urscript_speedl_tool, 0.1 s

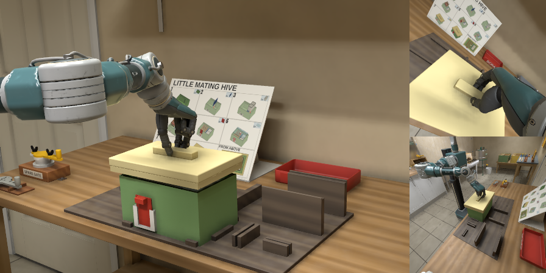R -86 354 1250, 1 100 0, 60 0 80, 20, tips 15 30 124, 23 65 125, 6 65 125, -10 43 56, -22 42 51. Base. Camera 553, -1 25 97, 100 4 0

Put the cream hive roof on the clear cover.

speedl(in_tool([-0.003, 0.009, 0.015, 0.01, 0.00, 0.04]), a=5)
rq_move(241)
set_thumb([0.000, 0.000, 0.000])
set_index([0.000, 0.000, 0.000])
set_middle([0.000, 0.000, 0.000])
set_ring([0.000, 0.000, 0.000])
set_little([0.000, 0.000, 0.000])
set_base([0.000, 0.000, 0.00])
